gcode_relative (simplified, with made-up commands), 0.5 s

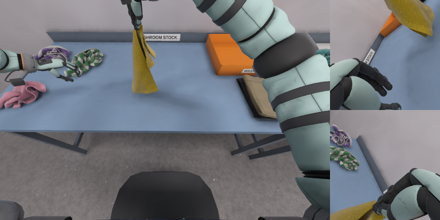R 571 87 1127, 21 15 -97, 79 55 26, 0, tips 11 37 103, 17 34 103, 3 46 105. L 566 407 933, 17 -20 -96, -62 74 -26, 23, tips 13 -21 104, 18 -57 105, 3 -56 105. Base. Head 0 46. Camera 184 1 1274, 53 0 -85, 0 -100 0

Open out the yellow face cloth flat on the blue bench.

T1 G91 G1 X-4.5 Y1.3 Z0.2 A-0.2 B0.7 C-12.2 S0.0
T2 G91 G1 X0.0 Y0.0 Z0.0 A0.0 B0.0 C0.0 S22.9
